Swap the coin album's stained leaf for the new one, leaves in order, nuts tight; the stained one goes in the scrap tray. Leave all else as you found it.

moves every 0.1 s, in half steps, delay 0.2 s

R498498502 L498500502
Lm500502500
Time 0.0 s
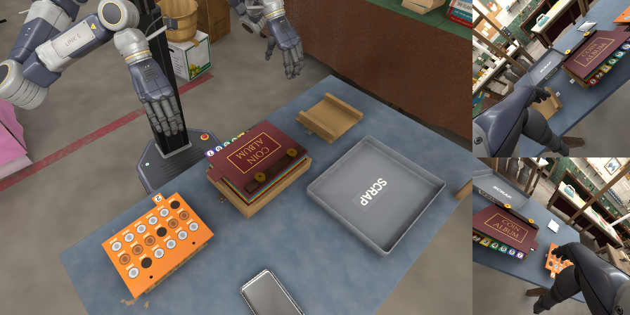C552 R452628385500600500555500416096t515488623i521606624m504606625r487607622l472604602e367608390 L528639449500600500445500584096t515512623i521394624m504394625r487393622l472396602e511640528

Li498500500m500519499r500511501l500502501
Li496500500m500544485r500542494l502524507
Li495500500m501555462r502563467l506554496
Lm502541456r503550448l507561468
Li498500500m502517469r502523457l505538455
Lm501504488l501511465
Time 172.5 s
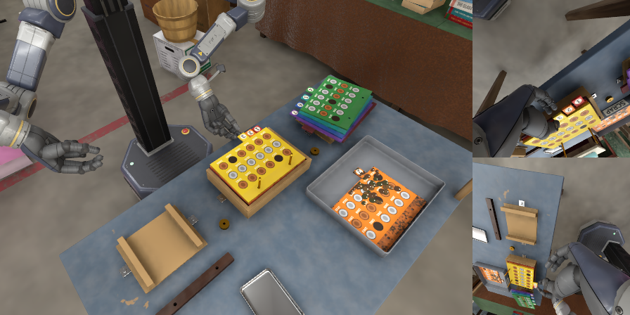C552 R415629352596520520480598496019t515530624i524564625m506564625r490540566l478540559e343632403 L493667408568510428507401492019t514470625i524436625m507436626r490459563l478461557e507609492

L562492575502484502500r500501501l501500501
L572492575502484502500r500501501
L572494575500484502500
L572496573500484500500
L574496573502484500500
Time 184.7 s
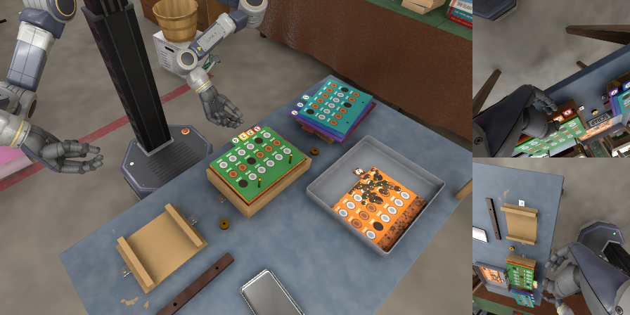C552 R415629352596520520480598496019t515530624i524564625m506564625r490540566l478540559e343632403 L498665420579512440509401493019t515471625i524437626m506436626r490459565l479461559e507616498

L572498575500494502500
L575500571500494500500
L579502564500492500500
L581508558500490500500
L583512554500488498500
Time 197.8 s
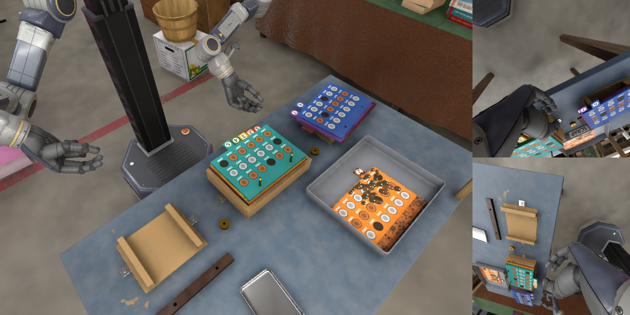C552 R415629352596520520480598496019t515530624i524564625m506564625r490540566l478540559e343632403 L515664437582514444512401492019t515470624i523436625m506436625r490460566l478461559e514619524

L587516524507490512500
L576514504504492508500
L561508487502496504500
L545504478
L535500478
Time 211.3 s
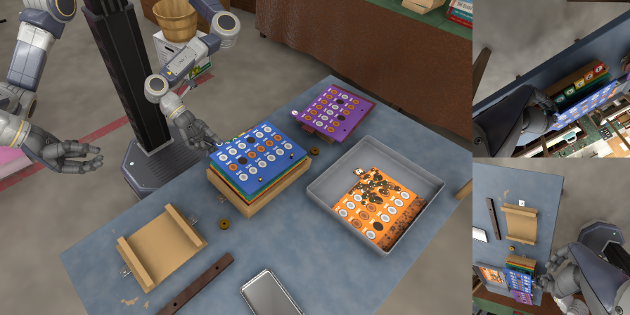C552 R415629352596520520480598496019t515530624i524564625m506564625r490540566l478540559e343632403 L481659387577491437494400507000t514458623i524444625m507444624r490457556l478458551e485624476

hold
hold
L500502502500500500500
L500506502504500502500
L500510502508500504500
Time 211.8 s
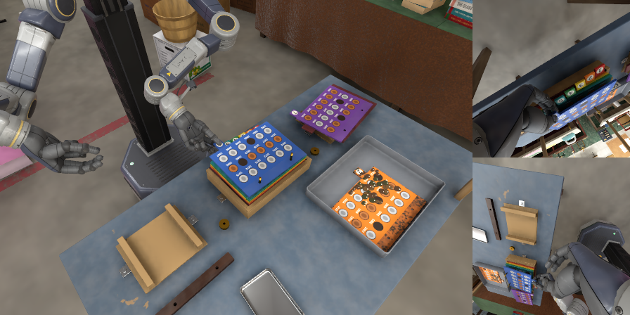C552 R415629352596520520480598496019t515530624i524564625m506564625r490540566l478540559e343632403 L482660387579492439494400506000t515458623i524444625m507444624r490457556l478458551e484624476

L500512502508500506500
L500512502506500506500
L500508502506500504500
L500504504504500502500
hold
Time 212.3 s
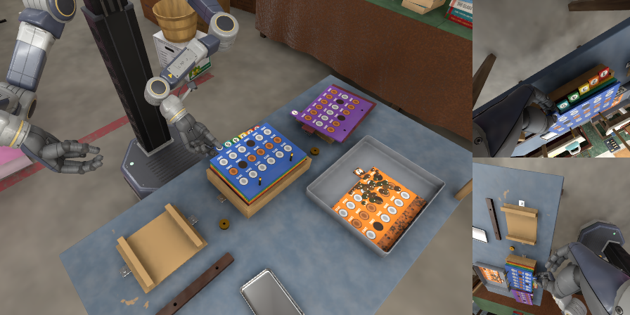C552 R415629352596520520480598496019t515530624i524564625m506564625r490540566l478540559e343632403 L481663387579499438499400500000t514457623i524444625m507444624r490457556l478458551e483624475

hold
hold
L502498502500500502500t502477489i497514494m499510495
L502498502502500504500t501500500i500501500m500501500
L502496502504500506500t500501500i500499500m500499500
L502496502504500508500t500502500i500497500m500498500
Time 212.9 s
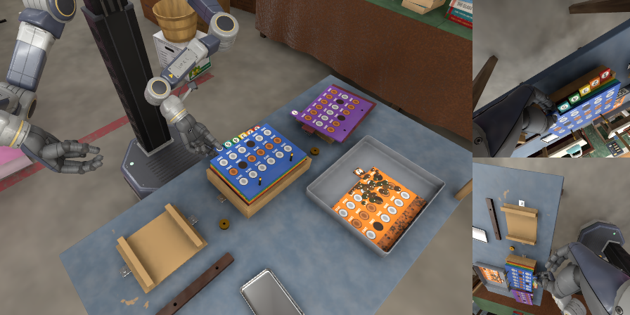C552 R415629352596520520480598496019t515530624i524564625m506564625r490540566l478540559e343632403 L482664387579502438501400498000t514458623i523444625m507444625r490457556l478458551e483624475

L502496502502500508500t500503499i500496499m500496499
L498498504502500508500t500510500i500492500m500492500r500501502l500501501
L491498512502500506500t500510500i500493500m500491500r501503503l501503503
L481496523502500504500t500507501i500497500m500495501r500501505l500501504
L472496537i500501500m500501501r500501503l501501503e504500504
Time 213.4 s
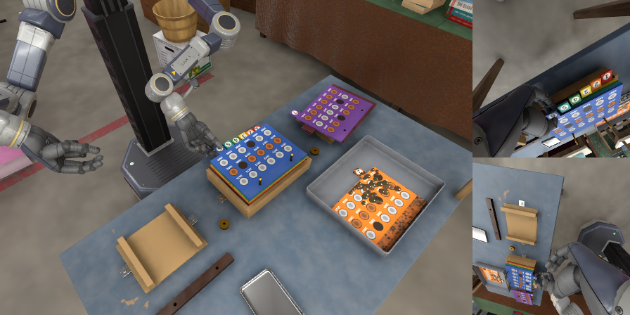C552 R415629352596520520480598496019t515530624i524564625m506564625r490540566l478540559e343632403 L481664387578509439507400495014t514465623i524436625m507436625r490458557l478459551e484624476

L472494549r500499505l501501505
L499494562500498500500t501500500r500501505
L531498573r500501505l500500504
L560500577502496500500r500500502
L574500579502496502500r500500501l500500501
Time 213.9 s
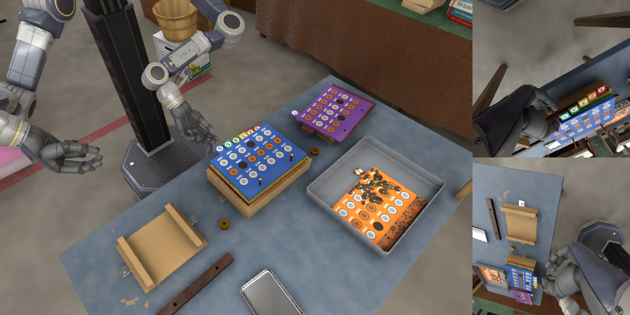C552 R415629352596520520480598496019t515530624i524564625m506564625r490540566l478540559e343632403 L478663400578511439509401494019t515470624i524436625m507436626r490459564l479461558e488625480

L576502579500496502500
L576502577500496500500
L576502579502496500500e546496590
L578500578502496502500
L578502576
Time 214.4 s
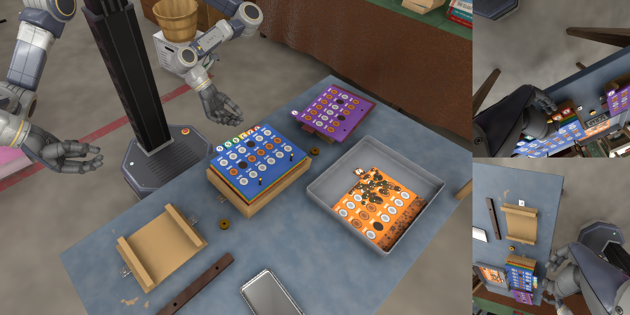C552 R415629352596520520480598496019t515530624i524564625m506564625r490540566l478540559e343632403 L498664421580512441510401493019t515470624i524436625m507436626r490460566l478461560e503629503

L578504572502496504500
L577508554506494510500
L576512532511492516500
L575520510515490521500
L574522493517490525500
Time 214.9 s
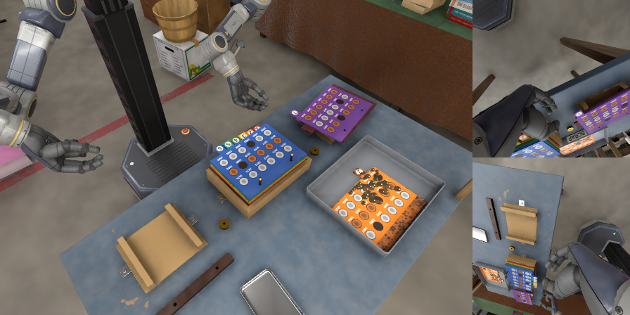C552 R415629352596520520480598496019t515530624i524564625m506564625r490540566l478540559e343632403 L519666439581519445516402489019t515470624i524436625m507436626r490460566l478461560e512626528

L565516481513494521500
L559510475507496514500
L547504474
L537500474
L525500481
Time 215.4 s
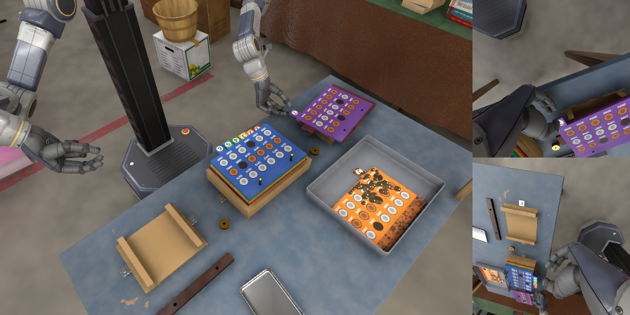C552 R415629352596520520480598496019t515530624i524564625m506564625r490540566l478540559e343632403 L538671435580539454534408481019t515470624i524436625m507436626r490460566l478461560e514621526

L516498489
L508498498
hold
hold
hold
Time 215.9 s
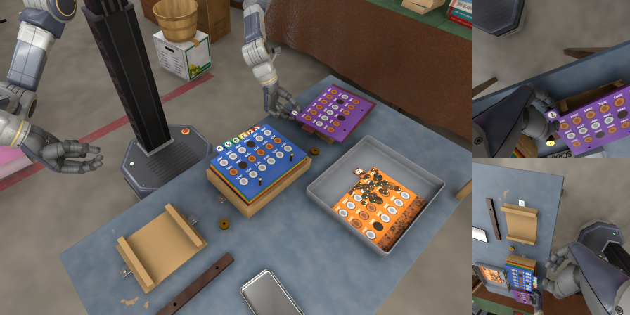C552 R415629352596520520480598496019t515530624i524564625m506564625r490540566l478540559e343632403 L543671431580539454534408481019t515470624i524436625m507436626r490460566l478461560e514620522

hold
L498500500
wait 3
L498498504496500494500t500496500i500505500m500506500
L496498504491500486500
L494496504487500477500i500506500m500506500
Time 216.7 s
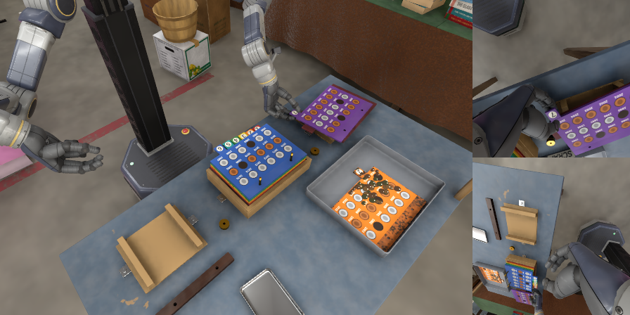C552 R415629352596520520480598496019t515530624i524564625m506564625r490540566l478540559e343632403 L543671431580538453533408481019t515470624i524436625m507436626r490460566l478461560e514620522

L494494506485500473500t500496500i500506500m500501499
L492492504485500473500i500506500
L494494504489500475500t500496500i500501499
L496494504495502480500t500496500
L498494502501502486500t500496500
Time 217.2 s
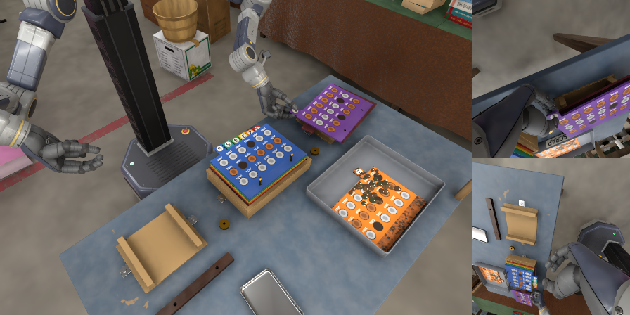C552 R415629352596520520480598496019t515530624i524564625m506564625r490540566l478540559e343632403 L542669431586514450512401493006t515464624i524444626m507441625r490460566l478461560e512624526

L498494502505500486500t500496500
L498494502505500482500t500496500
L500490502505500476500t501484494i498509497m499508497r500500499l501500499
L500486502505498470500t504468482i496518492m498516492r500500497l501500497e499496476
L500480502502498468500t507457469i495526487m498522487e499494474
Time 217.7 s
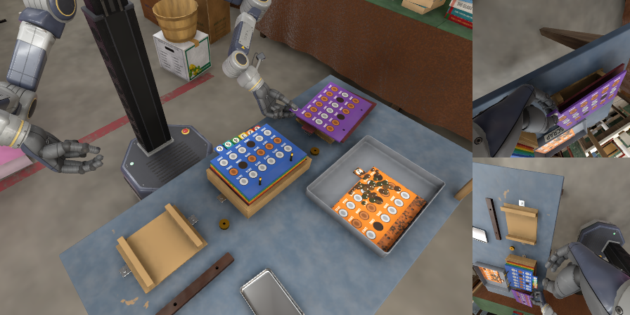C552 R415629352596520520480598496019t515530624i524564625m506564625r490540566l478540559e343632403 L541667431586500450495401490003t516459625i524441626m507441625r490460566l478461560e512625524

L500474502503498470500t507458470i495526487m499520488r500500497l501500497
L500460502501498480500i496527487m500519489r500500497l501499497
L500448502t504458471
L500450504500500496500r500500497l500500498
L498462504t503458471l500500498
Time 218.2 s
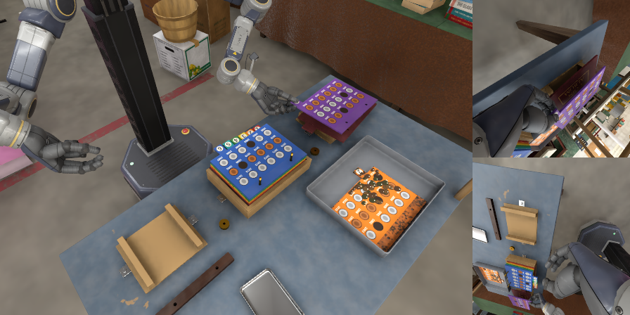C552 R415629352596520520480598496019t515530624i524564625m506564625r490540566l478540559e343632403 L541659431585481451472405488000t518457623i523441625m506445624r490460561l479461555e512623519

L500478502r500499497l500500498
hold
hold
Lt503458471m499517490r499499498l500499499
L496498500
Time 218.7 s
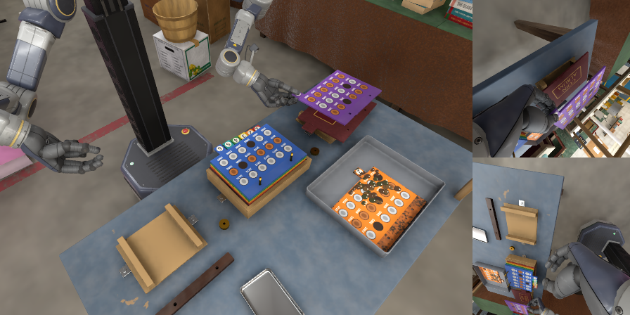C552 R415629352596520520480598496019t515530624i524564625m506564625r490540566l478540559e343632403 L541653431585481451472405488000t518457623i523441626m505445624r490459558l479460552e513620520

L484498491
L465496478500502498500t502458471r500498499l500499499
L442496459
L423494444502502496500
L415496438502502496500
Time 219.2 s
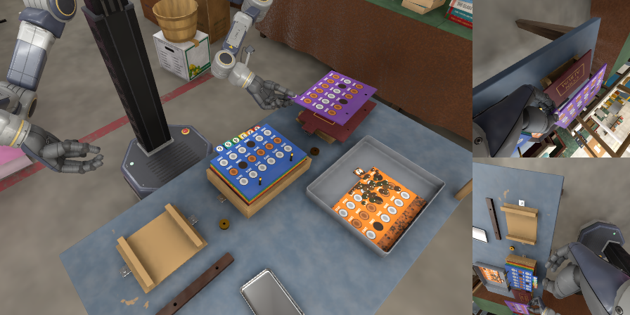C552 R415629352596520520480598496019t515530624i524564625m506564625r490540566l478540559e343632403 L536652428584481450471405488000t518457623i523441626m507445624r490457556l478459551e512621516

L415496438502504498500
L415494440
L415494440500504498500t501459471
L415494438e444494421
L415494438500504498500e436490421
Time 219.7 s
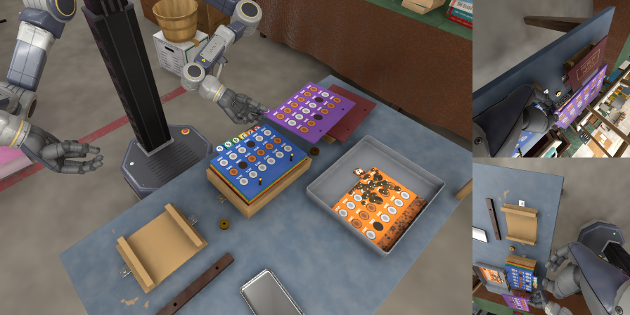C552 R415629352596520520480598496019t515530624i524564625m506564625r490540566l478540559e343632403 L513651410583481447470405487000t518457623i523441626m507445624r490457556l478459551e502623495

L415494438502504498500
L417494440
L417494440502504498500t500459472
L417494442
L430500451500504498500
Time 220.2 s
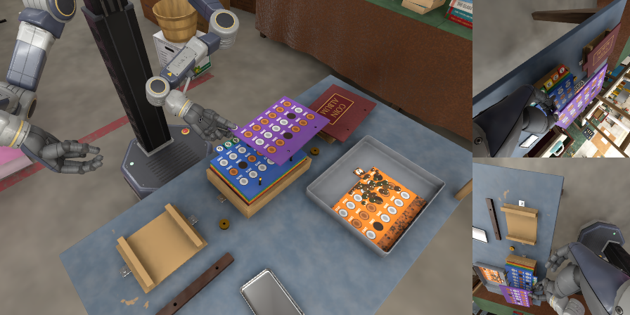C552 R415629352596520520480598496019t515530624i524564625m506564625r490540566l478540559e343632403 L489651392582481445469406487000t518457623i523441625m507445624r490457556l478459551e484621474

L446504464
L473506481500502498500
L492508494
hold
hold
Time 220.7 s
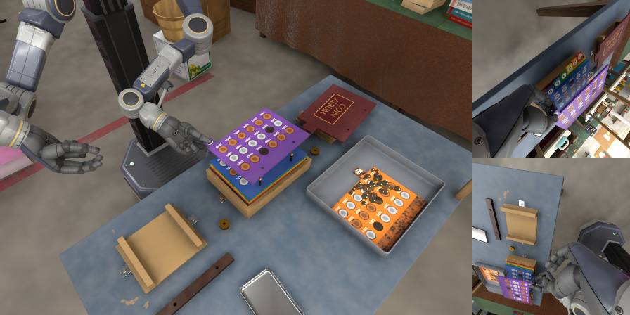C552 R415629352596520520480598496019t515530624i524564625m506564625r490540566l478540559e343632403 L475652381580481443468406487000t518457623i523441625m507445624r490457556l478459551e465620464

Lt499459472
hold
L500498504
hold
hold
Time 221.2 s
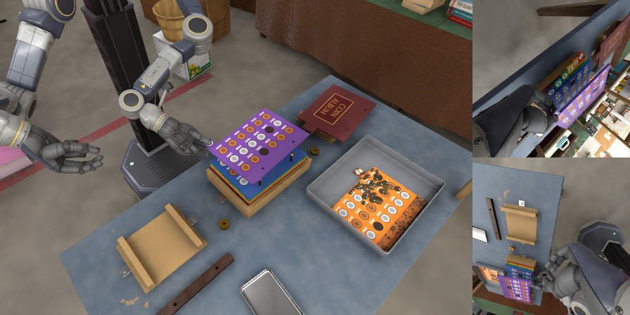C552 R415629352596520520480598496019t515530624i524564625m506564625r490540566l478540559e343632403 L475652381580481443468406487000t517457623i523442625m507445624r490457556l478459551e465620464

L502496506
hold
hold
hold
L498498502500502500500
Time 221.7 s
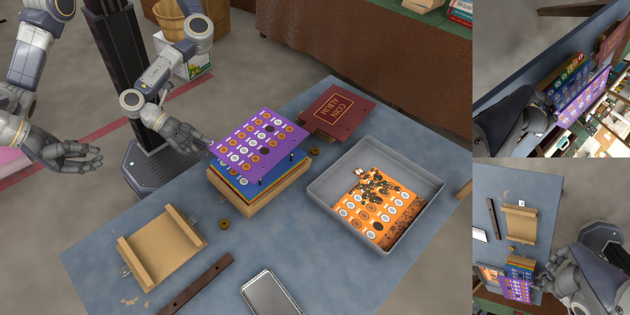C552 R415629352596520520480598496019t515530624i524564625m506564625r490540566l478540559e343632403 L475652381580481443468406487000t517457623i523442625m507445624r490457556l478459551e466620465

L500500504500504502500
L500500504500506504500t498459473
L500500504500506506500
L500500504500506506500
L500500504500504504500
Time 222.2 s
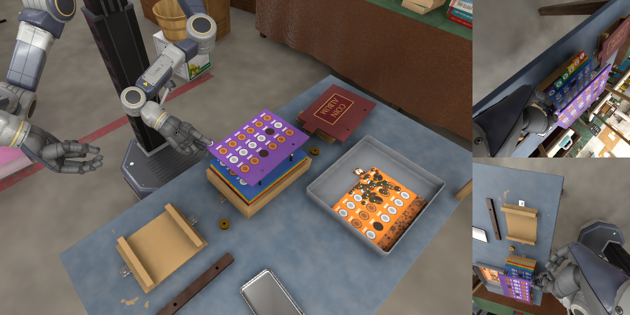C552 R415629352596520520480598496019t515530624i524564625m506564625r490540566l478540559e343632403 L475653381579484440471405487000t517457623i523442625m507445624r490457556l478459551e468620465

L500500504500502502500
hold
hold
hold
L502502504494502500500
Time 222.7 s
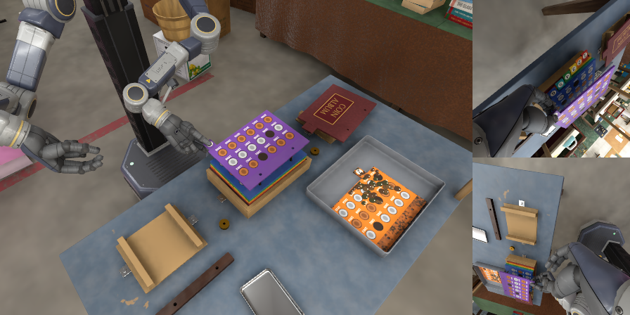C552 R415629352596520520480598496019t515530624i524564625m506564625r490540566l478540559e343632403 L475653381578487438474404488000t516458624i523442625m507445624r490457556l478459551e470621467

L502506506490502504500
L502506506
L502504502
L500504502498500498500
L500504502
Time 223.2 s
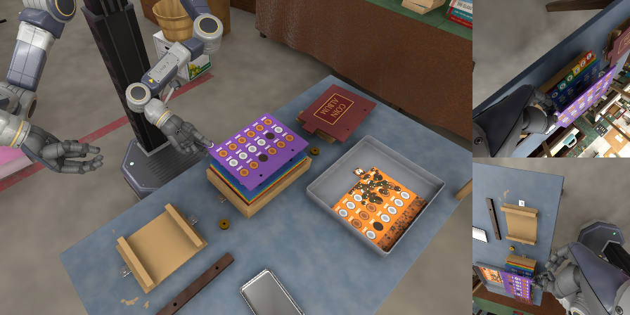C552 R415629352596520520480598496019t515530624i524564625m506564625r490540566l478540559e343632403 L476655382577487438477403492000t516458624i523443625m507445624r490457556l478459551e472622468

hold
L502500504
L500502504500498500500
L498502502500496500500
L496500504500500500500
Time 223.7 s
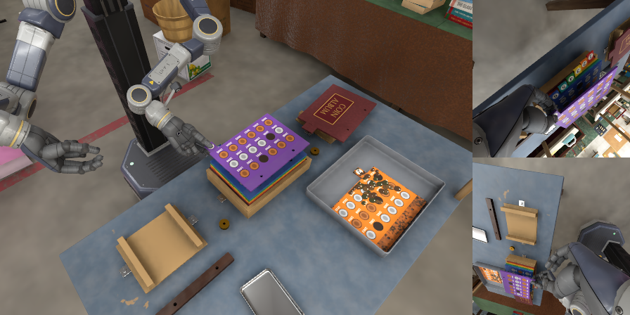C552 R415629352596520520480598496019t515530624i524564625m506564625r490540566l478540559e343632403 L476656381578486438477403493000t515458624i523443625m507445624r490457556l478459551e472622468

L498500504500504500500
L502502506500506502500
L502502504498506502500
L504502502498502502500
L502502500500496502500
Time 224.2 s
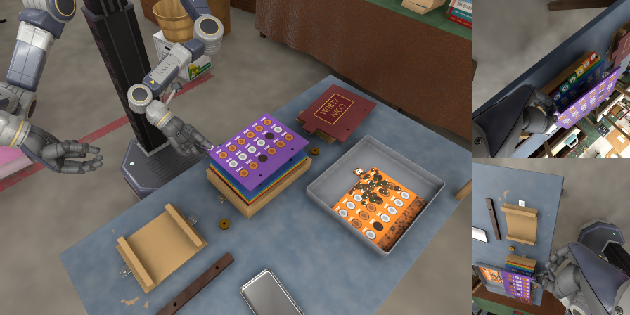C552 R415629352596520520480598496019t515530624i524564625m506564625r490540566l478540559e343632403 L475657382577488437479403493000t515458623i523443625m507445624r490457556l478459551e472623468

L500502502500494504500t500459472i495524487
L498502502498494504500
L496502504498500504500
L496502506500504502500i494521489
L500502506500506502500
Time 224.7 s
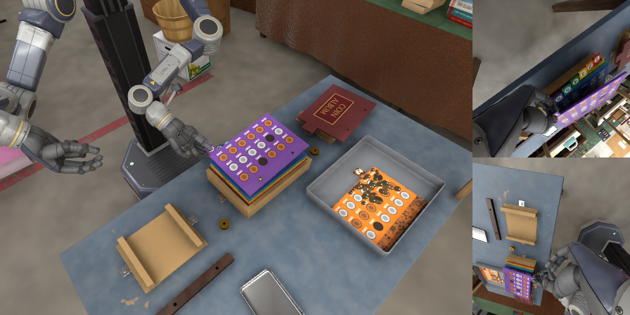C552 R415629352596520520480598496019t515530624i524564625m506564625r490540566l478540559e343632403 L475658381579490439483402493000t514458623i525444625m507444624r490457556l478459551e472623468

L502502504498506502500
L500500504498502502500t502458472i494520490
L500502502500496500500
Li494521489m497519489
L500498502t503459473i497524487
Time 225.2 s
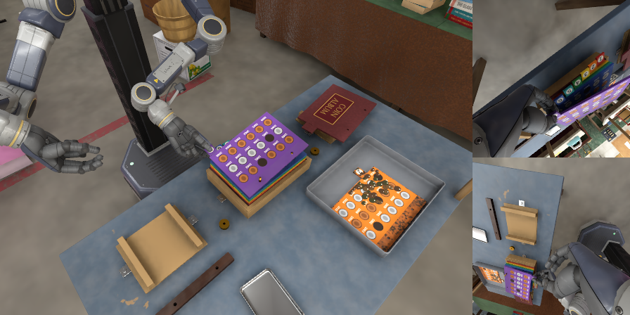C552 R415629352596520520480598496019t515530624i524564625m506564625r490540566l478540559e343632403 L475660382577492437486401494000t513457623i523444625m508444624r490457556l478459551e474624470

hold
Li494521489
hold
L504498502500500500500
L506498502500500502500t503459472i494520490
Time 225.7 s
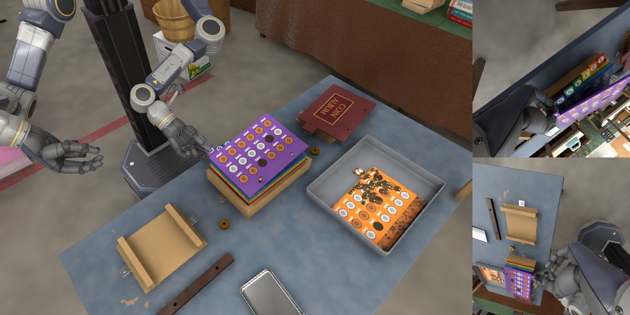C552 R415629352596520520480598496019t515530624i524564625m506564625r490540566l478540559e343632403 L475660381578492438485401494000t513458623i525444625m506444624r490457556l478459551e473624469

L502498502500496502500
L498498504500494500500
L494498504500498498500t504459473i496524488
L494498504500506498500e506494500
L498496506500510498500
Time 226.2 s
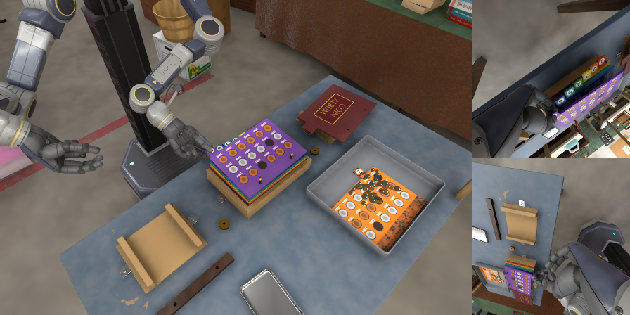C552 R415629352596520520480598496019t515530624i524564625m506564625r490540566l478540559e343632403 L475660382579493439487401494000t514457623i522443625m506444624r490457556l478459551e472624469

L502496504500508500500
L506498502500500500500
L504498500500492498500
L498498502500496498500
L494498506500504498500
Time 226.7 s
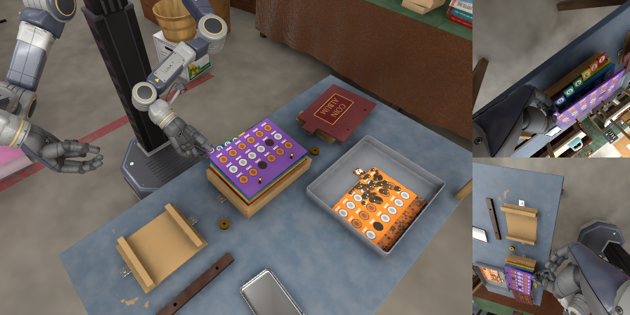C552 R415629352596520520480598496019t515530624i524564625m506564625r490540566l478540559e343632403 L476660382577494437487401494000t514457623i523443625m506444624r490457556l478459551e475623470

L498498506
L502498502500500498500
hold
hold
hold
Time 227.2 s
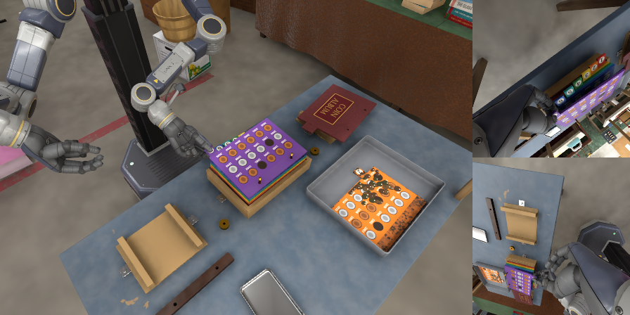C552 R415629352596520520480598496019t515530624i524564625m506564625r490540566l478540559e343632403 L475660382577493437487401494000t514457623i523443625m506444624r490457556l478459551e474623469

hold
L500500504500500500500
L500502504502500504500
L502506502504500506500
L502508502506500508500
L502508502506500506500
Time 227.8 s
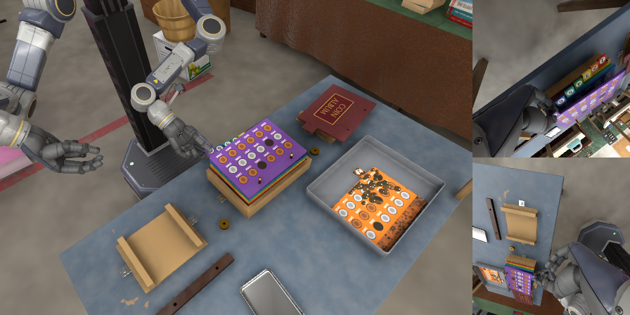C552 R415629352596520520480598496019t515530624i524564625m506564625r490540566l478540559e343632403 L475660382578495437488401493000t514457623i523443625m506444624r490457556l478459551e474623469

L502506502504500504500t504460474i495525487
hold
hold
hold
L500498502500500504500t501477489i497513494m499510495
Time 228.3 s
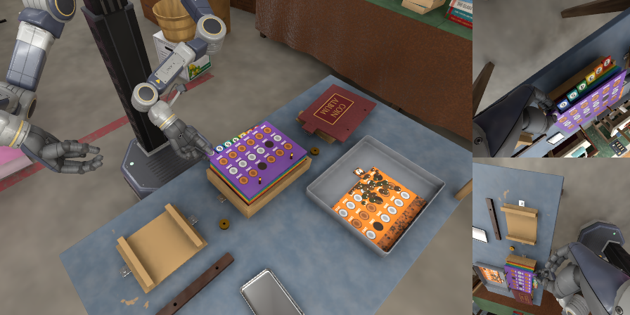C552 R415629352596520520480598496019t515530624i524564625m506564625r490540566l478540559e343632403 L475663381578501437493401489000t514457623i524443625m506444624r490457556l478459551e474623469

L502498502498500506500t499500500i499500500m500501500
L502498502496500508500t500501500i500499500m500499500
L502496504496498510500t500503500i500498500m500498500
L502496502497498512500t500503500i500497500m500497500
L500496502497500512500t500509500i500494500m500493500r500501502l500501501
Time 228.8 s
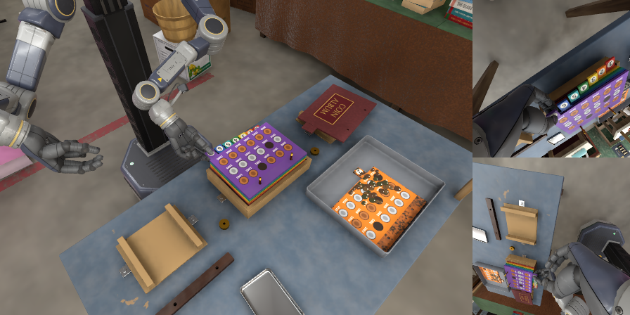C552 R415629352596520520480598496019t515530624i524564625m506564625r490540566l478540559e343632403 L476663381578505437499400491003t515459624i524441625m506442625r490457556l478459551e475624470

L492498510496500510500t500509501i500494500m500492500r500504504l501502505
L485498521498500508500i500497500r500501505l500501504
L473496531i500501500m500500501r500501503l500501503
L470492543r500499504l501501504
L485486557t500501500i500501500l501501504
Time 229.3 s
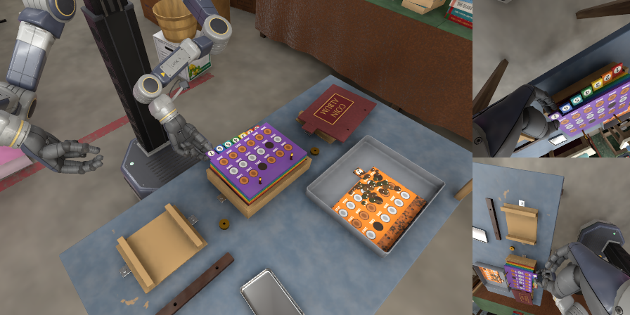C552 R415629352596520520480598496019t515530624i524564625m506564625r490540566l478540559e343632403 L473662384578511438508401493020t515469624i524435625m506434625r490459560l478460555e478625472

L509480566502500502500r500499503l501500504
L540474574r500500502l500500502
L560472579502498504500e567504559
L566470579502498504500r500501501
L566470579502498502500r500501501
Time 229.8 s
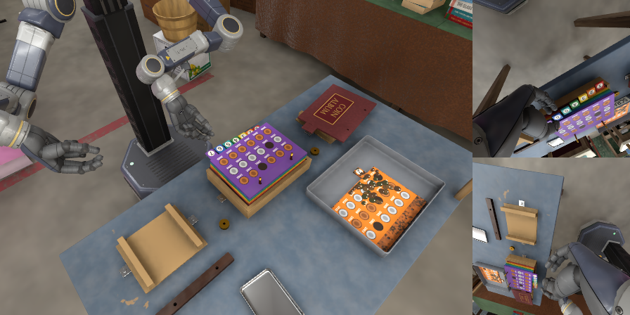C552 R415629352596520520480598496019t515530624i524564625m506564625r490540566l478540559e343632403 L476658401577513437510401492019t515470624i524436625m506436626r490459565l479461559e486628481

L566470579504498502500
L564470575502498504500
L563470563500492510500
L560468547497484516500
L558466533495478518500
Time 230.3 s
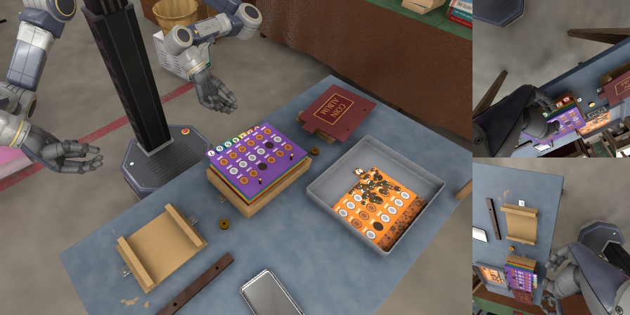C552 R415629352596520520480598496019t515530624i524564625m506564625r490540566l478540559e343632403 L493650421577517439514402490019t515470624i524436625m506436626r490460566l478461560e502629501

L555466525493476522500
L553464522491474524500
L555462521491474524500
L555464521493474524500
L555464523493474524500
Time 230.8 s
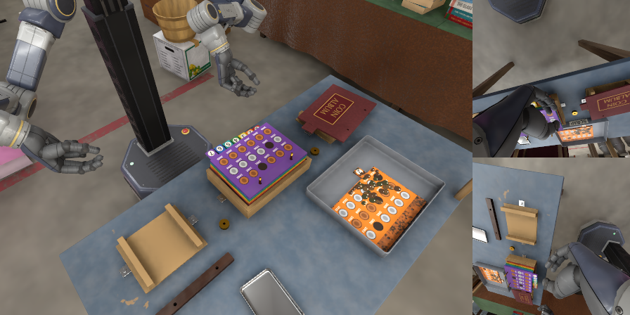C552 R415629352596520520480598496019t515530624i524564625m506564625r490540566l478540559e343632403 L509641430583531454535406501019t515470624i524436625m506436626r490460566l478461560e507629511

L555464523491474522500
L555464523491474522500
L555464521493474524500
L555464521493474524500
L557466523491474524500
